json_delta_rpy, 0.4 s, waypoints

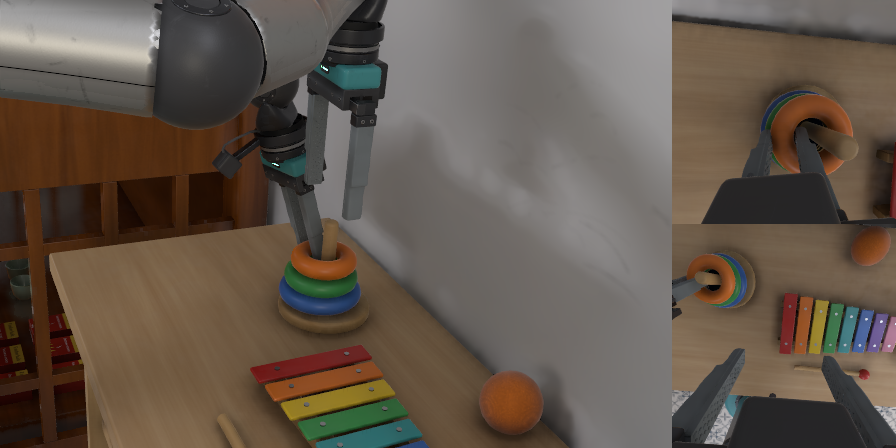R 500 -99 237, 0 0 -100, 0 -100 0, 80. L 567 68 77, 27 -10 -96, 14 -98 14, 23. Camera 131 -787 569, 43 79 -43, 89 -44 9

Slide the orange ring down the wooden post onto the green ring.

{"left": {"position": {"x": -0.1, "y": -0.3, "z": -1.3}, "rotation": {"roll": 0.0, "pitch": -0.1, "yaw": 0.0}, "grip": 0.47}}
